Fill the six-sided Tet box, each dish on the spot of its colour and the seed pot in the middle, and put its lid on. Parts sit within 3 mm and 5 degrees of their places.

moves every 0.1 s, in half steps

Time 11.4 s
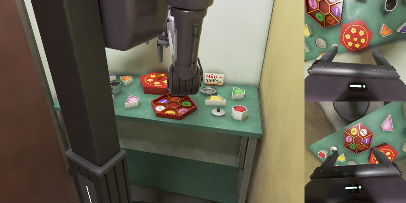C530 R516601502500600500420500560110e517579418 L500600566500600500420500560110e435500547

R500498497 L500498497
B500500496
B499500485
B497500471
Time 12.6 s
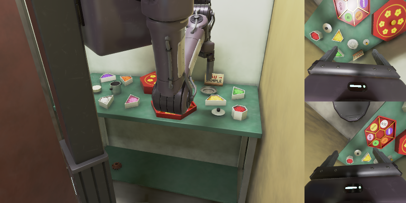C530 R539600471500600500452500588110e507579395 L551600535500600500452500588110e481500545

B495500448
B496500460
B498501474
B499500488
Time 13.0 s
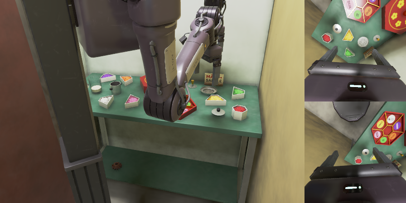C530 R543600461500600500461500592110e502579388 L561600524500600500461500592110e495500541

hold
hold
hold
hold
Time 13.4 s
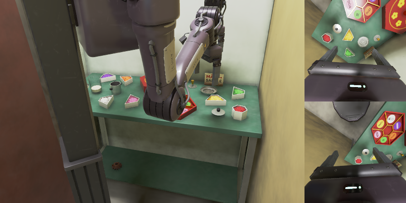C530 R543600462500600500461500592110e502579388 L561600525500600500461500592110e495500541

L500510494500504500462
L503526492501510499500
L506552489501516499500
L509572486500522500500
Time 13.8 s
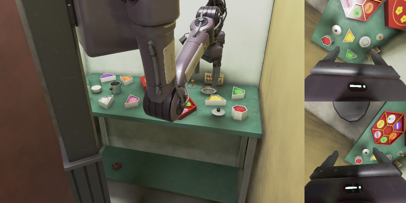C530 R543600462500600500461500592110e502579388 L562608523500600500470500595090e498503539

L510588482500528500500
L513598479500530500500e544548459
L513602479501532499500
L514598480501532499500
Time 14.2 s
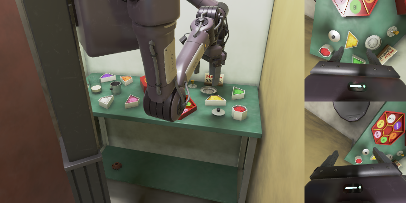C530 R543600462500600500461500592110e502579388 L566630519500600500493500600072e506514531

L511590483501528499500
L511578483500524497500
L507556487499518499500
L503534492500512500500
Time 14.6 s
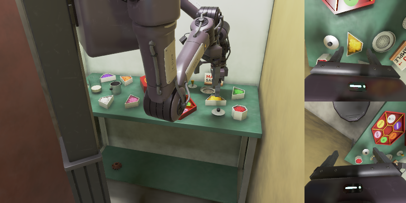C530 R543600462500600500461500592110e502579388 L568646517500600500510500600072e511526522

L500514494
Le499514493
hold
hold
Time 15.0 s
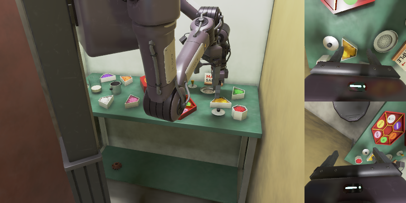C530 R543600462500600500461500592110e502579388 L568647516500600500511500599072e511528521

hold
L501498496500490500528
L504498493500478500500
L509498486500460500500
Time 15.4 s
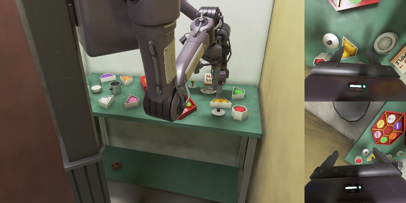C530 R543600462500600500461500592110e502579388 L569647515500600500499500600074e511529520

L513496482501444499500
L516498476500430500500
L519498473500420500500
L514498475500424500500
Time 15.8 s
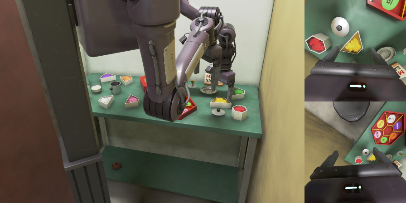C530 R543600462500600500461500592110e502579388 L573647511500600500447500585100e512534516

L513496479500436500500
L509496486500454500500
L506498489500472500500
L501498496501486499500
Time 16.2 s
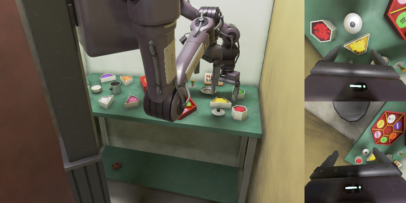C530 R543600462500600500461500592110e502579388 L576647508500600500424500565100e513537511

hold
L496498499500500500500
hold
hold
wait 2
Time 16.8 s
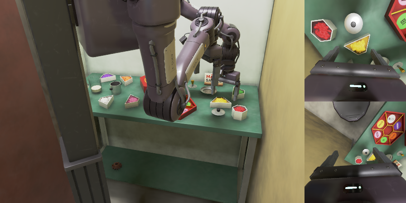C530 R543600462500600500461500592110e502579388 L576647508500600500423500564100e513537511

L496496496e506494494
L494494494
hold
L496496499
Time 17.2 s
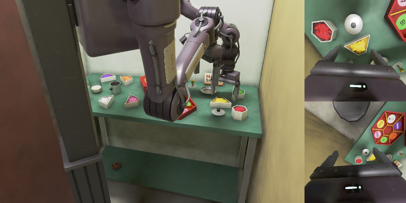C530 R543600462500600500461500592110e502579388 L575647508500600500423500564100e513536512

hold
hold
L497516500
L499534501
L497536500
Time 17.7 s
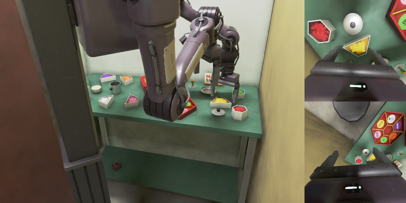C530 R543600462500600500461500592110e502579388 L575651508500600500423500564100e514539508

L497524497
L497512497
hold
hold
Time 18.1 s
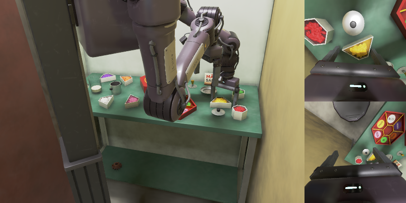C530 R543600462500600500461500592110e502579388 L576655508500600500423500564100e515542501

hold
hold
hold
L493494499
hold
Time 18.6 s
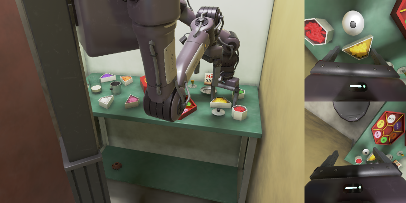C530 R543600462500600500461500592110e502579388 L576655508500600500423500564100e515542502

hold
L494496497
hold
hold
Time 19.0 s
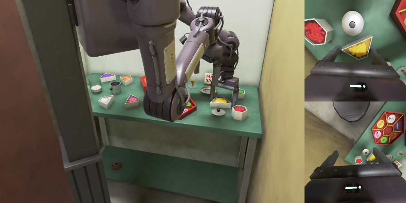C530 R543600462500600500461500592110e502579388 L575655508500600500423500564100e514541503

L494496497500500500479
hold
hold
hold
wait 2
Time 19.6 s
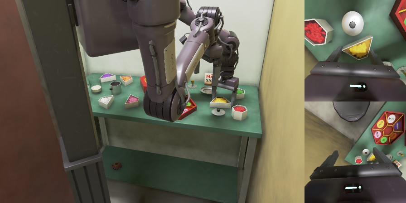C530 R543600462500600500461500592110e502579388 L575654508500600500423500564084e514541503

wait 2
L496494499
L496488499
L497486503
L500488508
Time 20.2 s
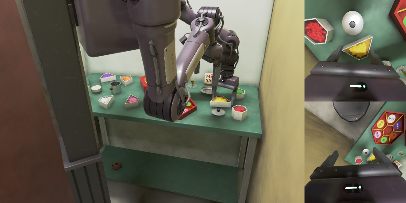C530 R543600462500600500461500592110e502579388 L576653509500600500423500564083e514540505

L500492511
L500494514
L497500511e507510465
L494506503e506516455
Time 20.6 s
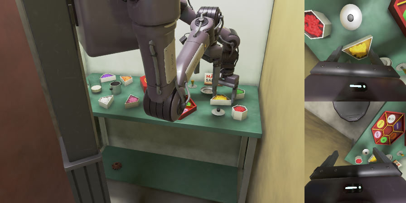C530 R543600462500600500461500592110e502579388 L576653512500600500423500564083e515541500

L496506499e505514459
hold
hold
hold
